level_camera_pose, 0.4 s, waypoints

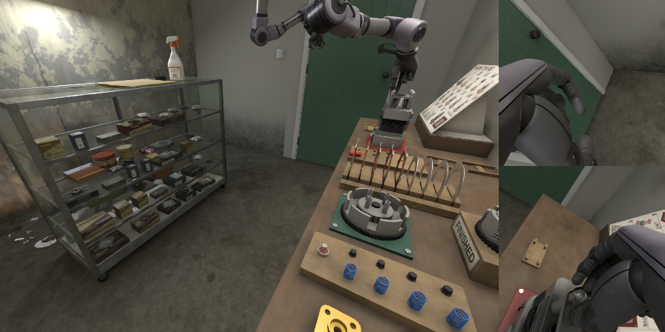R 608 112 926, 0 100 -1, 66 1 75, 24, tips 15 27 124, 22 66 125, 5 66 125, -11 40 66, -27 38 59. L 425 -54 1535, 0 100 0, -94 0 -33, 13, tips 15 -27 109, 23 -66 110, 5 -43 74, -11 -40 66, -27 -37 59. Base. Camera 1143, 0 46 89, 100 -1 0
R652528481500600499566501575024t500500500i500500500m500500500r500500500l500500500 L606487634500600500406500467013t500500500i500500500m500500500r500500500l500500500 B500500500

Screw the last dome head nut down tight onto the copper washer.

R652528481500600500509500600024m500501500 Lt500500499
